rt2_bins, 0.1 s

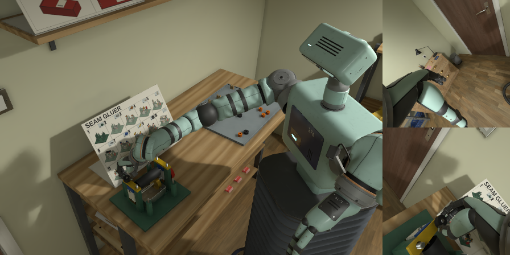R 657 -160 158, 0 0 -100, 72 -69 0, 16, tips 10 28 104, 21 58 105, 5 55 104. L 317 392 476, 0 0 -100, -94 -34 0, 81, tips 13 10 103, 18 -89 104, 3 -90 105. Base. Camera 608 659 992, -18 -77 -61, -97 23 0

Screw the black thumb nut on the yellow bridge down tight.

0 128 128 128 128 128 128 203 127 125 128 128 130 128 128 130 128 128 128 128 128 128 128 0 128 128 128 128 128 128 128 128 128 128 128 128
